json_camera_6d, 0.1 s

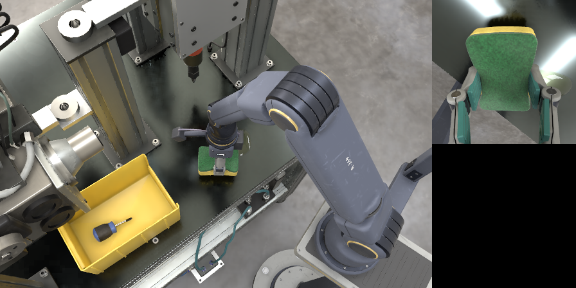R 8 37 1010, -3 43 90, 2 -90 43, 50. Camera 1008, 3 -37 -93
{"arm": {"position": [0.008, 0.037, 1.010], "rotation": [-0.999, -0.035, -0.018, 0.024, -0.903, 0.428], "gripper": 0.050}}

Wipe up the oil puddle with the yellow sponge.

{"arm": {"position": [0.015, 0.030, 1.014], "rotation": [-0.991, 0.111, -0.076, -0.133, -0.897, 0.421], "gripper": 0.049}}
